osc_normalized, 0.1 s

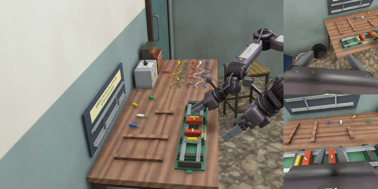R 570 46 104, 77 28 -57, 34 -94 0, 35. L 266 438 302, 68 5 -73, -1 -100 -8, 110. Base. Camera 22 1284 854, 51 -74 -44, -85 -52 -9

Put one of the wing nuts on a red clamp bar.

[-0.003, -0.001, 0.002, 0.000, 0.000, 0.000, 0.37, -0.005, -0.002, 0.002, 0.000, 0.000, 0.000, -1.00, 0.009, 0.002, 0.005]
